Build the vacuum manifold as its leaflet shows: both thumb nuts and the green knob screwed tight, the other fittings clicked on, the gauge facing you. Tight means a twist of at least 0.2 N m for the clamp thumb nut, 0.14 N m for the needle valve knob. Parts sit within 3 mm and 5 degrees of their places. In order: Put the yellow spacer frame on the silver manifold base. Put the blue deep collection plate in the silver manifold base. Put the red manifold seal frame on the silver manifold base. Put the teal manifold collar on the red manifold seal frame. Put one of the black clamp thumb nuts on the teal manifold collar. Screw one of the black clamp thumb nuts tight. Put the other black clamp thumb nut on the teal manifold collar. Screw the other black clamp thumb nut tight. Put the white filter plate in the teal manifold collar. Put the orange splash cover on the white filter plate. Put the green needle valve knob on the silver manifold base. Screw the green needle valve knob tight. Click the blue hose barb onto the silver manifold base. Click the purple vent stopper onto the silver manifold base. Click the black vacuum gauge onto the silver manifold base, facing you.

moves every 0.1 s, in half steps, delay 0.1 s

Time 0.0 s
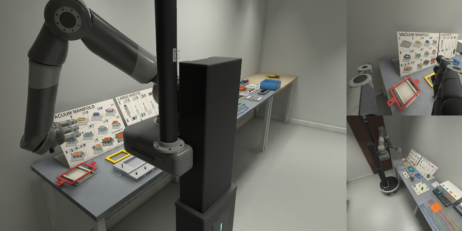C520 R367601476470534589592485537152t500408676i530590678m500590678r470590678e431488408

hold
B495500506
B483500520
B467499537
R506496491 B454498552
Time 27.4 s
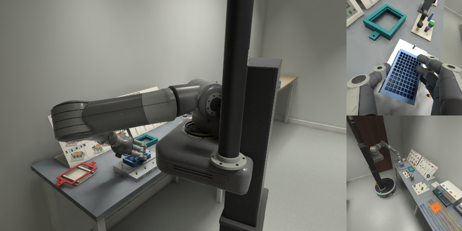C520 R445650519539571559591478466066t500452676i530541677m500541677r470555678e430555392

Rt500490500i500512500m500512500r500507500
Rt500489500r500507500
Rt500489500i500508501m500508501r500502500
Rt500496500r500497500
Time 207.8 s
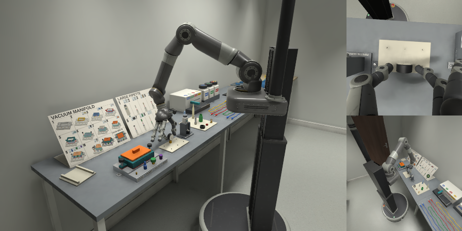C520 R491650577527594479438500422055t500460676i530623658m500538678r470625657e516500568

Rt500504499i500501499m500494499r500499501
Rt500514496i500498501m500477492r500495504
Rt500527489i500495504m500458480r500493506
Rt500536484i500493506m500449471r500492506
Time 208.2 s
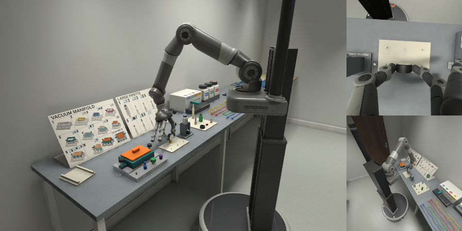C520 R491650577526594479438500422038t500468676i530622660m500529678r470623658e516500568

Ri500494505m500450472r500492506
Rt500536484i500495503m500448471r500492506
Ri500495503r500492505
Ri500496503r500492505
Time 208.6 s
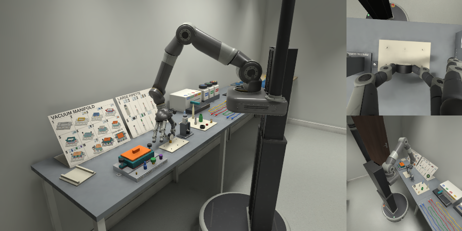C520 R491650577527594479438500422035t500469675i530612668m500528677r470613666e516500568

Ri500493504r500492505
Ri500494503r500492505
R500494500i500498501r500492505
R500486500i500496502r500493504
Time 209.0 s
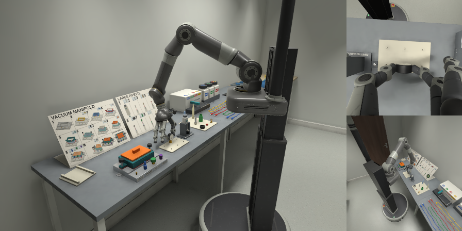C520 R491650577527594479438500422035t500469675i530604672m500528677r470603672e516500568

R499470496i500495503e510482488
R496456489e516472481
R487446471
R479442451
